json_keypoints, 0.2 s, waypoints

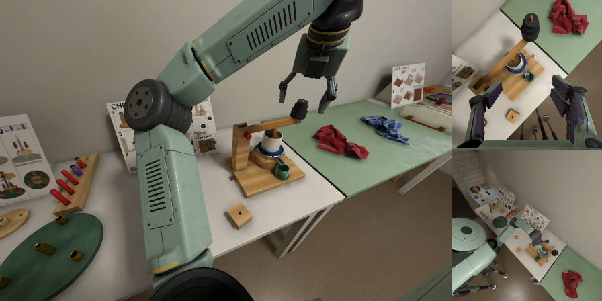R 533 -366 346, 25 -25 -93, -72 -70 0, 90. Base. Head -21 40. Camera 235 -30 507, 71 -27 -64, -36 -93 0
{"arm": {"points": [502.8, -336.1, 458.2, 572.1, -328.2, 346.3, 493.7, -404.8, 346.0]}, "base": [0.0, 0.0, 0.000], "head": [-0.366, 0.699]}

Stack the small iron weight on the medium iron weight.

{"done": true}
